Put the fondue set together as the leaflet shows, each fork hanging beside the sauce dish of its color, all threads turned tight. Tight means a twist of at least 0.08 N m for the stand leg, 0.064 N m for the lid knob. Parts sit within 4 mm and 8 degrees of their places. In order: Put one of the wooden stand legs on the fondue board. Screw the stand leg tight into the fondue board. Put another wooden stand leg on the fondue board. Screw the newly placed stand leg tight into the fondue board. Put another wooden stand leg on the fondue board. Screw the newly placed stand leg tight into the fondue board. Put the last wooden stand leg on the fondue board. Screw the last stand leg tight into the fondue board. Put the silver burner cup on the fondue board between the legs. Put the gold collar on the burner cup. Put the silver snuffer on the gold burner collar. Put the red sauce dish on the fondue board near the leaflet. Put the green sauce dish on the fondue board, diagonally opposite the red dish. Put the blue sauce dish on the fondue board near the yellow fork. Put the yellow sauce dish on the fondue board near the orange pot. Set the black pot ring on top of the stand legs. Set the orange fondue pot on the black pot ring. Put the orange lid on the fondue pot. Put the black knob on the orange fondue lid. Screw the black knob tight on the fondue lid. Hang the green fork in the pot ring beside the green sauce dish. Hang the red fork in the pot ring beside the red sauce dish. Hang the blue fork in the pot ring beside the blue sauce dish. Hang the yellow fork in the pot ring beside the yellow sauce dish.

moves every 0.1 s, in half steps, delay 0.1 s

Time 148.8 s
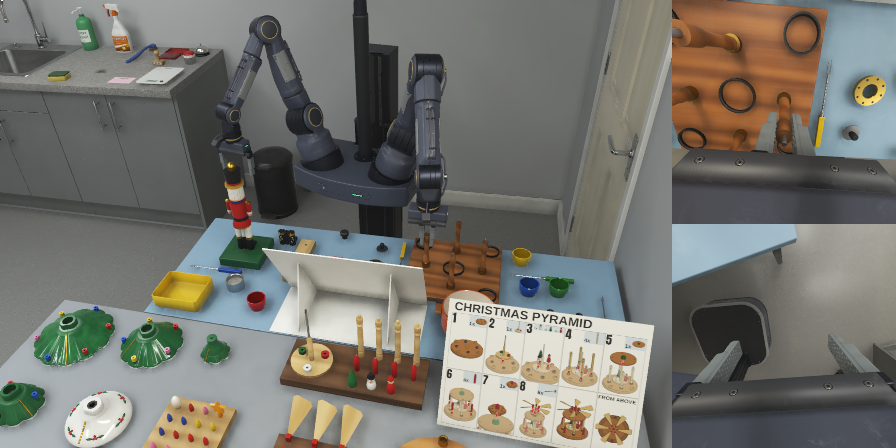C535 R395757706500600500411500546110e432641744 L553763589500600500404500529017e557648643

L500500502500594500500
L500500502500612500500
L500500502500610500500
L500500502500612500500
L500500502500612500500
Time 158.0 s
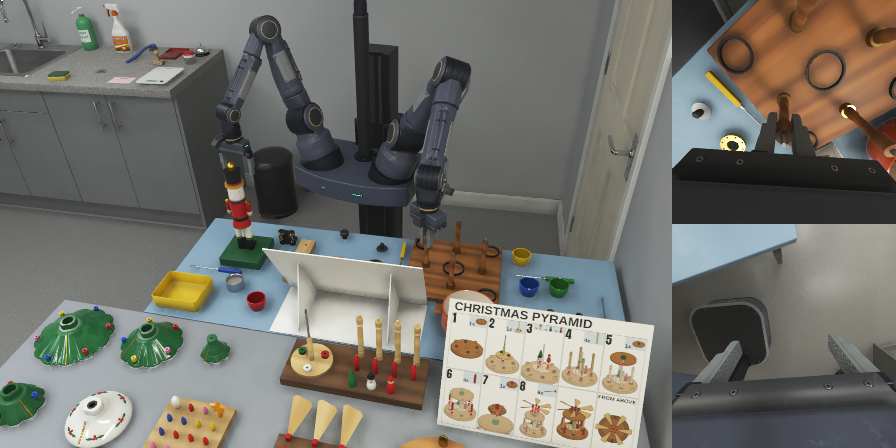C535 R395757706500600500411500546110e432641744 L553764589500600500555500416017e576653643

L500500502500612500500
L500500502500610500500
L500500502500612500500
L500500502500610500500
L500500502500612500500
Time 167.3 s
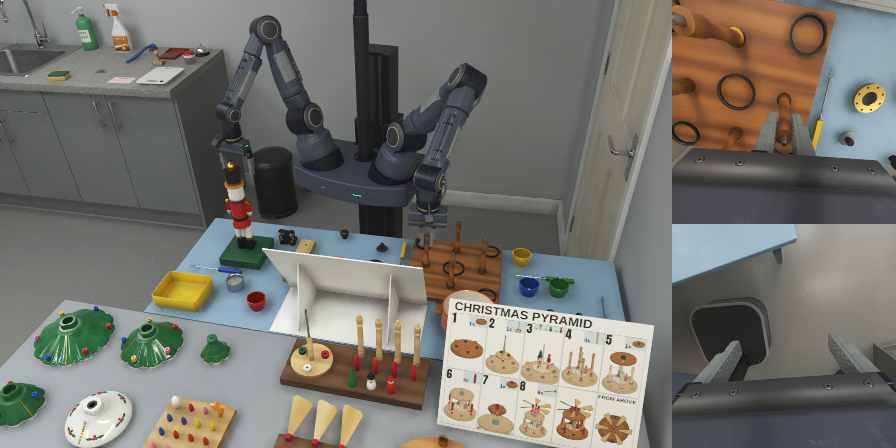C535 R395757706500600500411500546110e432641744 L553764589500600500403500523017e587659642

L500498502498520500500
L500498502500518500500
L500498502500514500500
hold
L500498502500504500500
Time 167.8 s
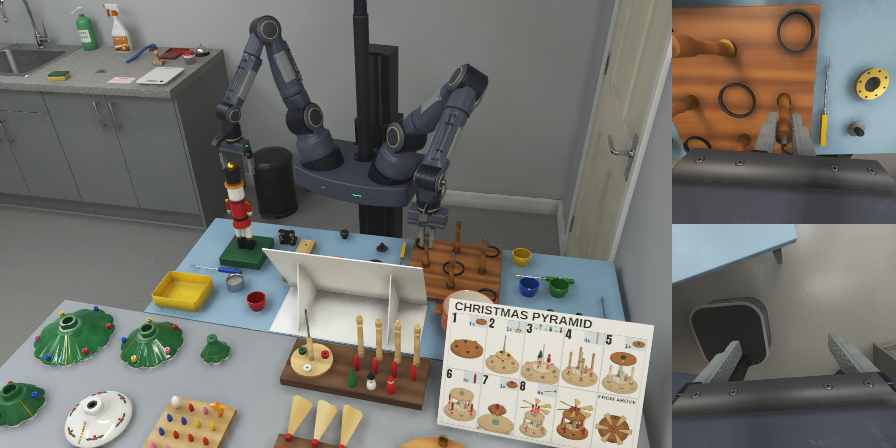C535 R395757706500600500411500546110e432641744 L553764589500600500408500539017e587660642

hold
hold
L500498502500502500516
hold
hold
hold
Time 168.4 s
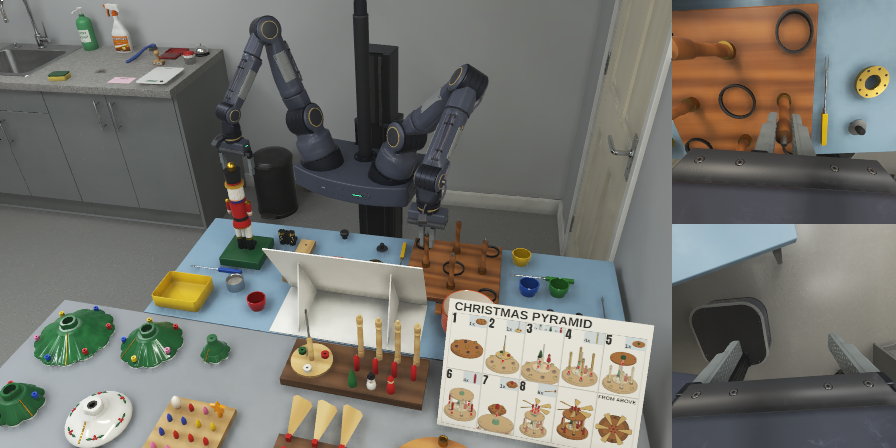C535 R395757706500600500411500546110e432641744 L553764589500600500408500540018e587660642

hold
hold
L500492502
L500478502
L500458502e503486522
L500434502e511486530
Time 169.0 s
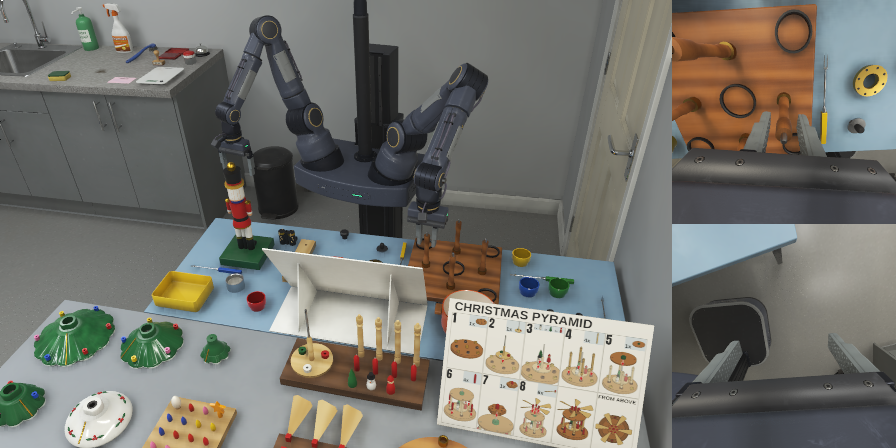C535 R395757706500600500411500546110e432641744 L553762589500600500409500541033e587659643

L497430503e513490530
L490436502500502500500e505490521
L472452502e497494507
L447468502
L421488504500502500540
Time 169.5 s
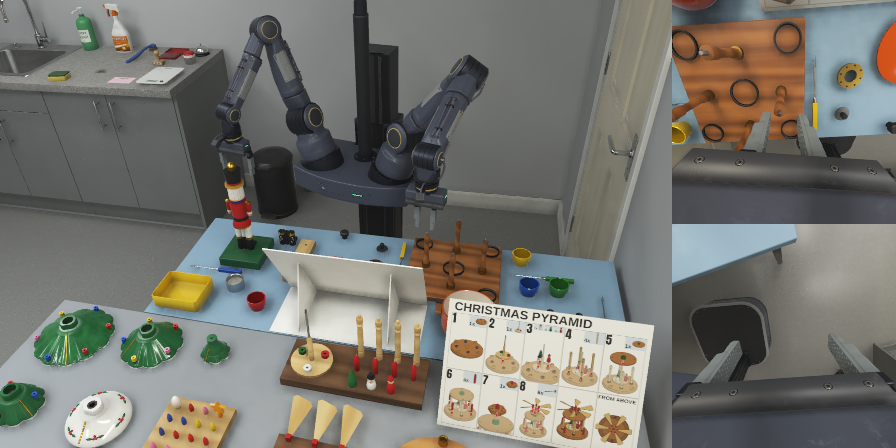C535 R395757706500600500411500546110e432641744 L551747589500600500409500541033e589656649

L398508504500502500540
L384522506500502500540
L382530504500500500540
L384534506500500500540
L384538506500502500535
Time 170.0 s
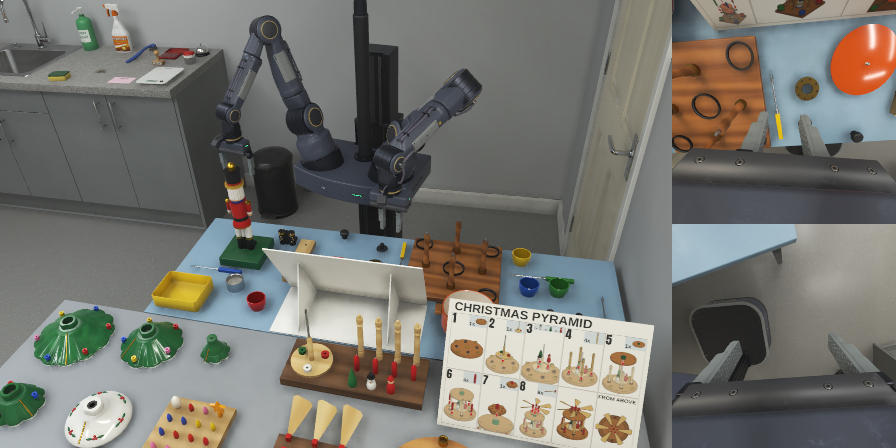C535 R395757706500600500411500546110e432641744 L526748589500600500409500543038e580662634

L390534504
L398528504498502502500
L421520504
L449510503
L472502502e480516486
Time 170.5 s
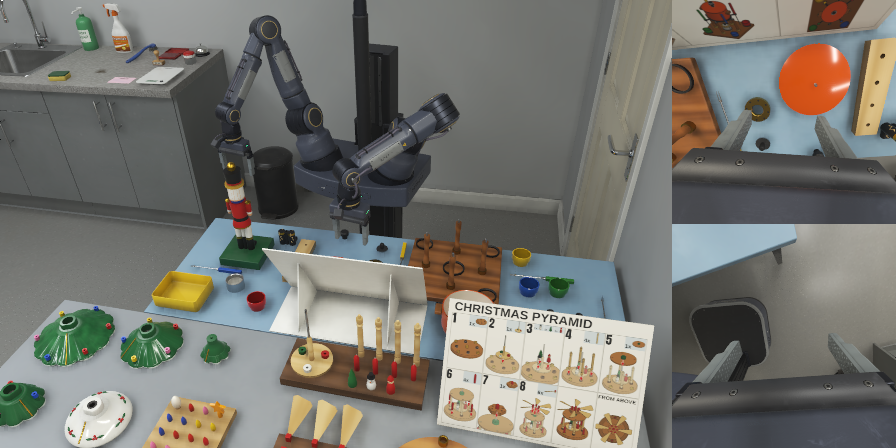C535 R395757706500600500411500546110e432641744 L495758590500600500410500544081e562671619

hold
hold
L502500502
hold
B504499498
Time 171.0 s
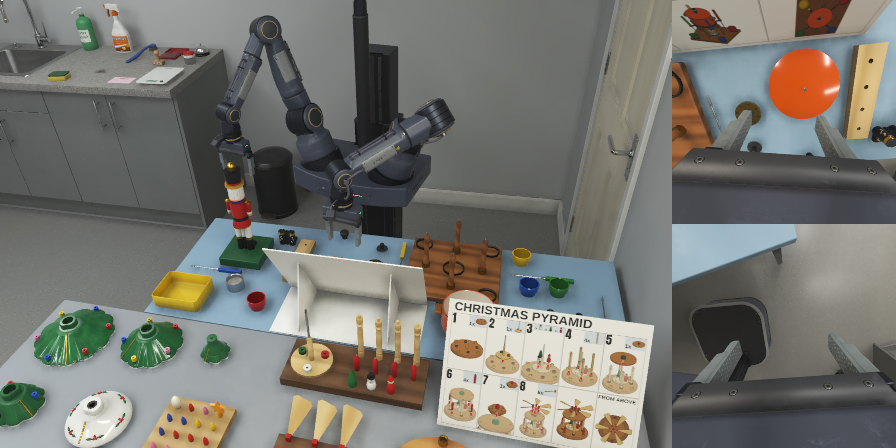C535 R395757706500600500411500546110e432641744 L491758591500600500410500544081e560673617

B516494494
B530489489
B540485485
B541485484
B535487487
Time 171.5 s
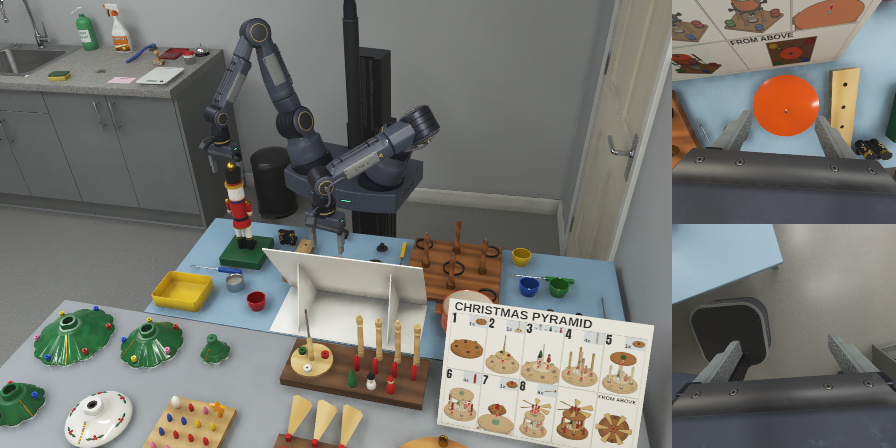C535 R386757701500600500413500548110e424641738 L478758583500600500411500546081e548673607

B521492492
R507496505498500500500
hold
hold
hold
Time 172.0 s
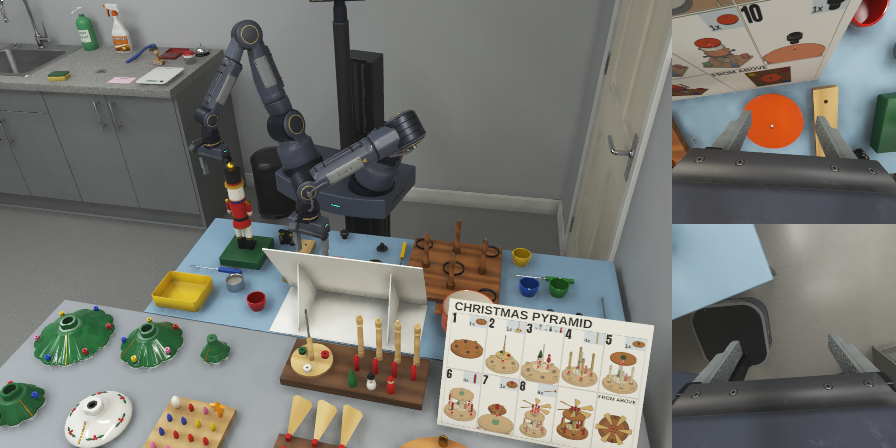C535 R378757698500600499414500551110e417641734 L467758578500600500413500549081e537673600

R498500498
hold
hold
hold
hold
L484500502
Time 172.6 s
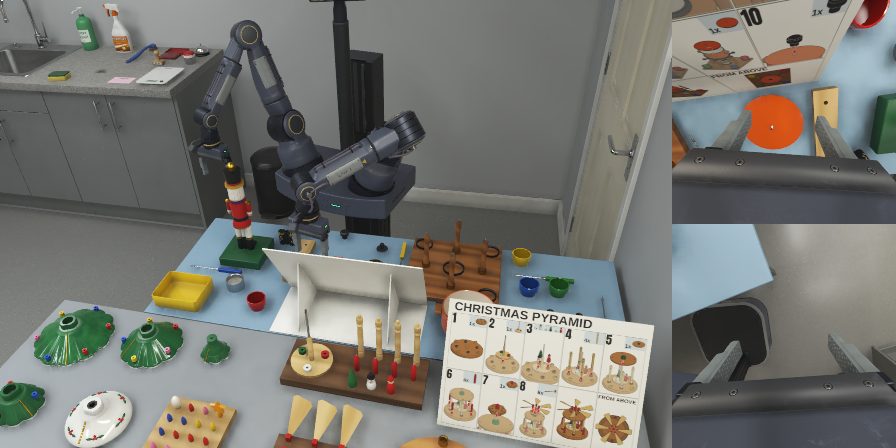C535 R377757698500600500414500551110e416641734 L466758577500600500413500549081e537673599

L460500503
L425502505
L395506507500502500500
L377510509
L369514511
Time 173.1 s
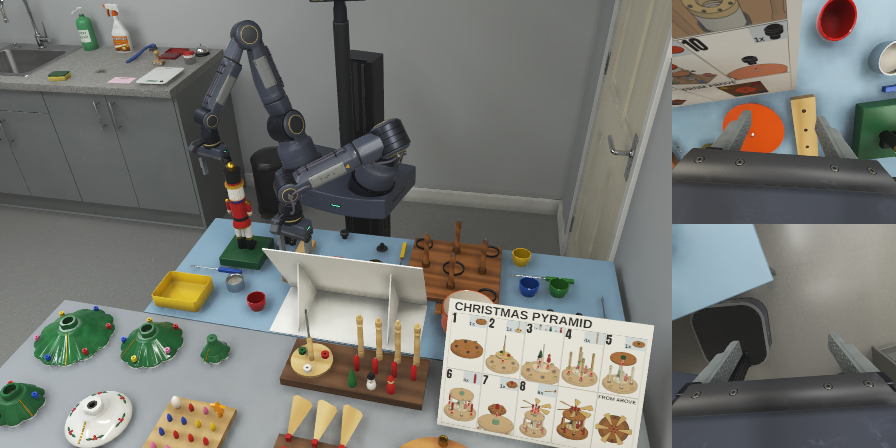C535 R377757698500600500414500551110e416641734 L451759578500600500413500549081e524678596

L365518512498502500500
L369522509
L379530509498502502500
L391538508
L429538504498502500500
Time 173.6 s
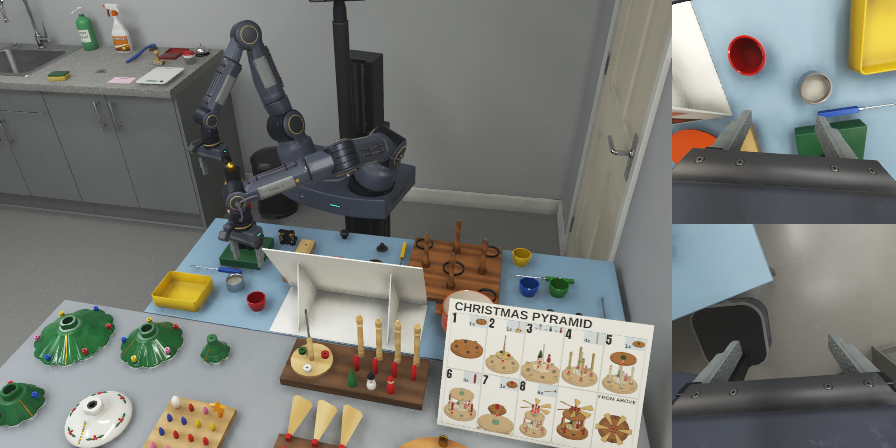C535 R377757698500600500414500551110e417641734 L415765581500600500414500551081e490692600

L463530500
L485516499
hold
L502498500500500502500
hold
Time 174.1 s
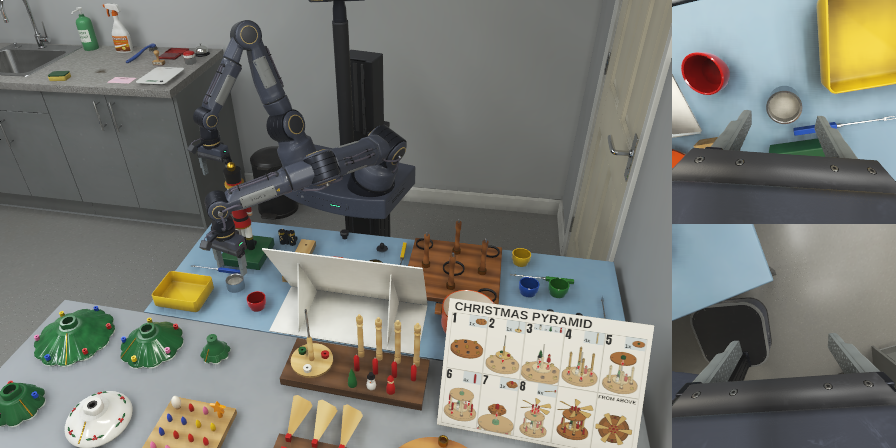C535 R377757698500600500414500551110e417641734 L404772581501600500414501551081e478701605

L502500502
L502516502e505516495
L502534502
L502548500500500502500
L502556500
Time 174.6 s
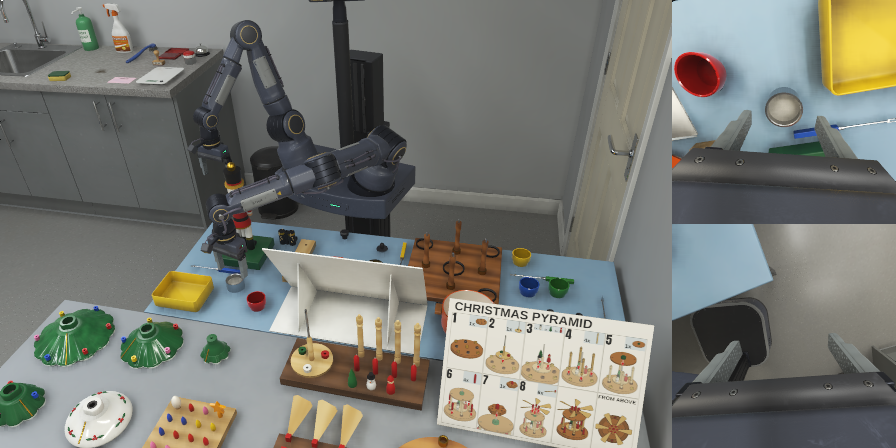C535 R377757698500600500414500551110e417641734 L404776581500600500414500551081e478704604

L502546502
L502530502500500500460
L502512500500500500460
L502502500500500500460
hold
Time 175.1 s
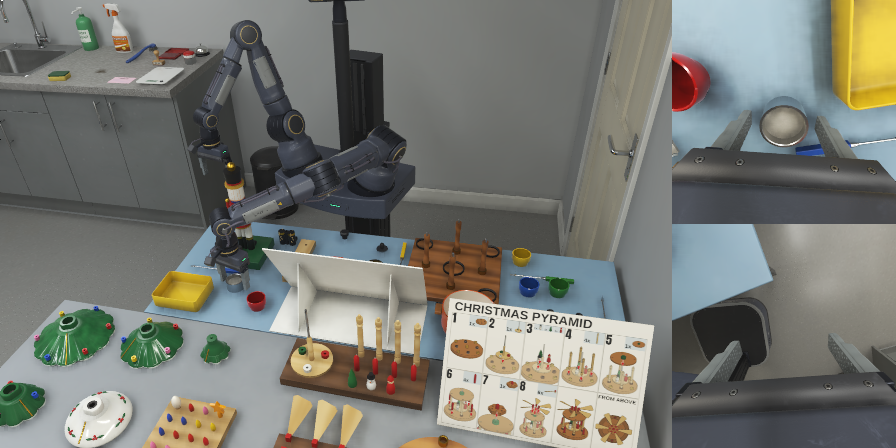C535 R377757698500600500414500551110e417641734 L404786581500600500414500551081e477709604

L502498502500500500460
L502498502500500500460
L502496502500500500490
L506486501500500502490
L513474501500498502490
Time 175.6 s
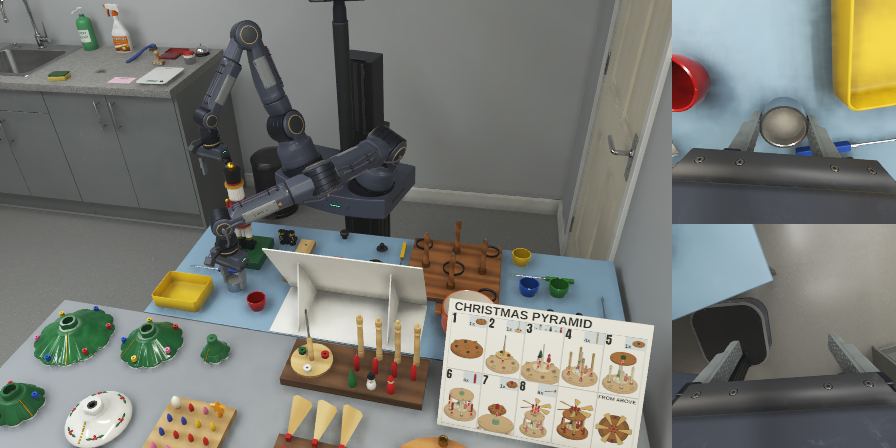C535 R377757698500600500414500551110e417641734 L404786581500600500414500551055e477709604

L535462500500492500500
L562452502500486500500
L589442503500480500500
L605436501502472500500
L615434499502468500500e609428482
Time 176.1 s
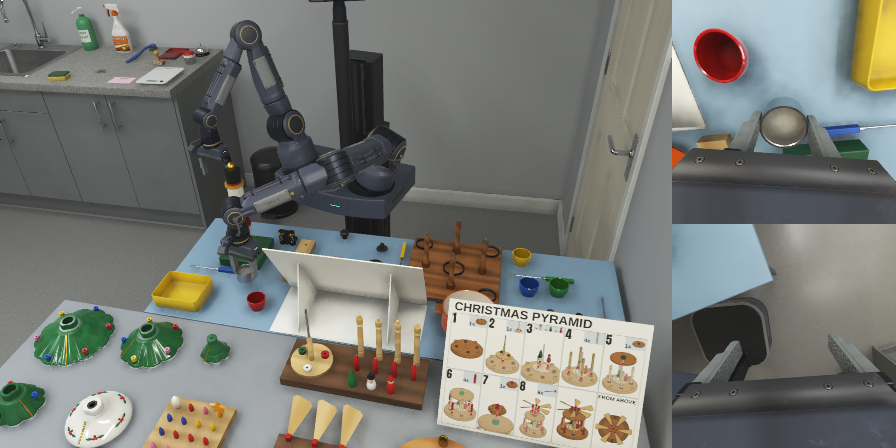C535 R377757698500600500414500551110e417641734 L414778581499600500411499545055e491696598

L618438498502468500500
L622444495502468498500
L625450490502468498500
L626462486502468500500
L625474482502468500500
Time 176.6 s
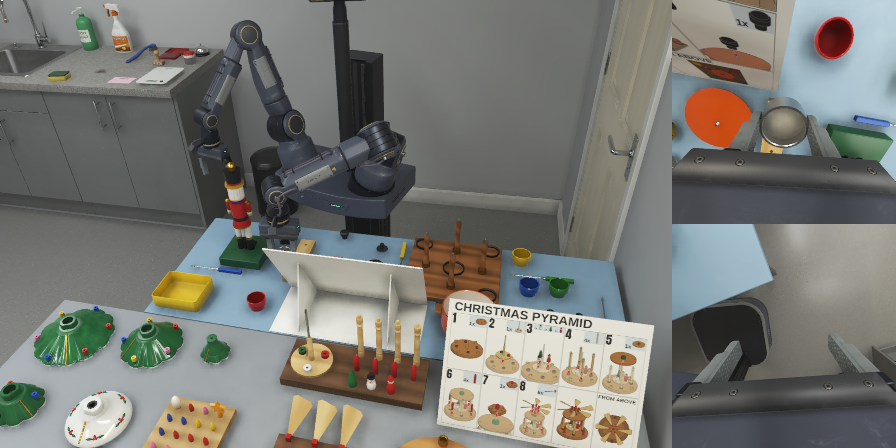C535 R377757698500600500414500551110e417641734 L448761580499600500401499514055e521676598

L627486480500468498500e593464530
L626496478500468498500
L628510475500468500500
L626522476502468500500
L613530481502470500500
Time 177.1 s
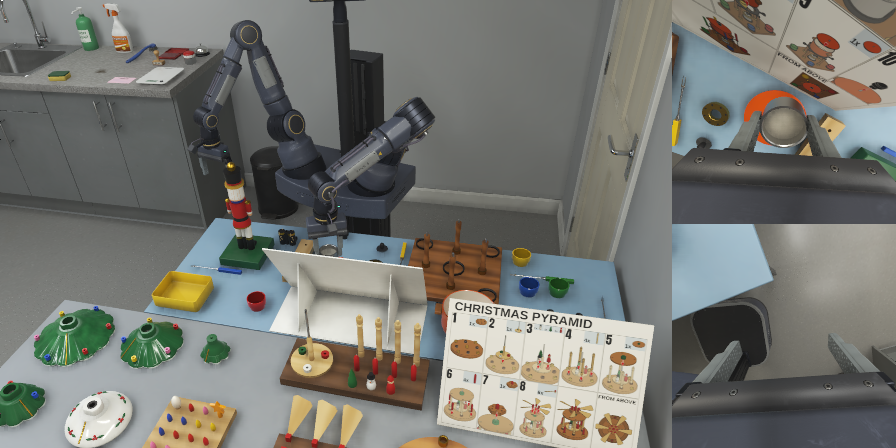C535 R377757698500600500414500551110e416641734 L483758574499600500401499484055e546666606

L597536486500474500500
L568532491500482498500
L540524495500490498500
L514512499500496500500
L504502501
